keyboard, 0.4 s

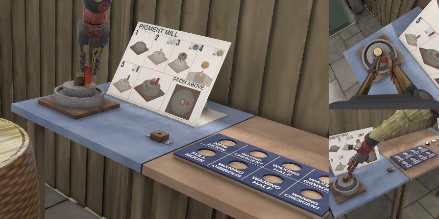R -219 396 1508, -14 86 50, 96 -1 29, 22. Base. Camera 545, 3 33 94, 100 -8 0

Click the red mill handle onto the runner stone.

> s1 z20
